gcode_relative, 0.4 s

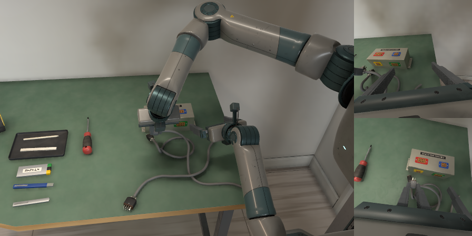R 581 -408 89, 1 -46 -89, -100 0 -1, 20. L 378 -424 80, 14 -84 -53, -99 -16 0, 128. Camera 688 405 886, -16 -73 -67, -98 19 4

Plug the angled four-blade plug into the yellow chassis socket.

T1 G91 G1 X-3.1 Y-19.4 Z-27.4 A-0.3 B-0.2 C-0.4 S0.0
T2 G91 G1 X-0.1 Y0.0 Z0.0
